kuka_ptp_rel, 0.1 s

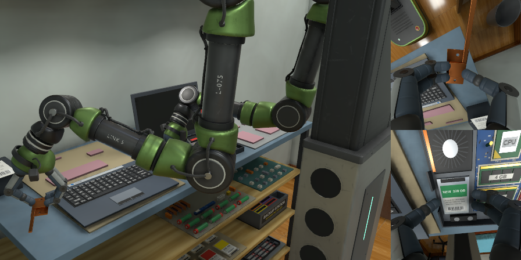R joints -16 3 92 38 -82 109, 473 -40 866, -1 1 -100, -7 -100 -1, 54, tips 0 -37 134, 12 35 134, -12 35 134. L joints 33 -4 116 -17 -76 -155, 403 472 963, 0 0 -100, 50 86 0, 19, tips 0 18 129, 12 -17 131, -12 -17 131. Torso joints 727. Base. Camera -360 776 1441, 63 -69 -36, -73 -68 2

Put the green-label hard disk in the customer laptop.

R: PTP_REL {A1 0.03, A2 0.13, A3 1.55, A4 -0.09, A5 -1.35, A6 1.02}
R: GRIP(70.2)
L: GRIP(3.8)
